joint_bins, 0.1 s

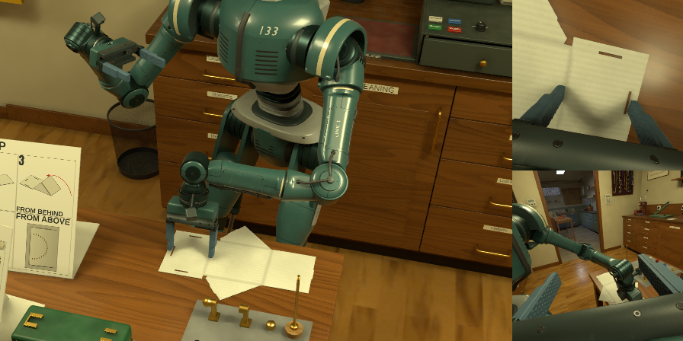R joints 22 26 10 124 -66 87 -40, 351 -134 360, 1 100 -7, 99 0 13, 110. L joints 47 23 -65 96 -142 96 82, 477 102 16, 23 10 -97, 38 -92 0, 90. Torso joints 426. Base. Camera 1415 916 1202, -66 -44 -61, -58 82 3

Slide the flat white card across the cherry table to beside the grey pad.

128 128 128 128 128 128 128 255 130 121 127 121 127 129 130 209 128 128 128 128
